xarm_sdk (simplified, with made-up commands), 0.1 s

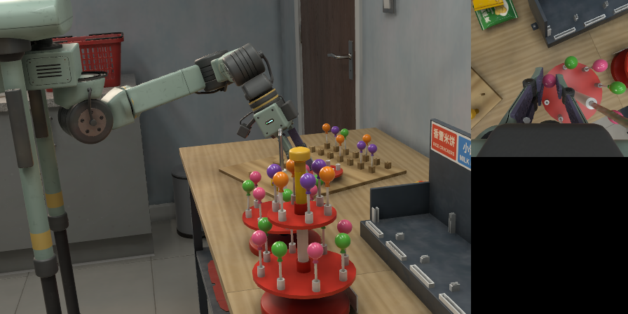R 682 -316 152, 42 -21 -88, -42 -91 2, 22. Base. Camera 358 -1520 544, 14 95 -28, 98 -17 -6
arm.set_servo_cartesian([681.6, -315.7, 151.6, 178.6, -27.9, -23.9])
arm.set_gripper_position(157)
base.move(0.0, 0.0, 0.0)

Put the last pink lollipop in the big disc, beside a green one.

arm.set_servo_cartesian([681.6, -315.7, 143.6, 178.6, -27.9, -23.9])
arm.set_gripper_position(124)
base.move(0.0, -0.1, 0.0)
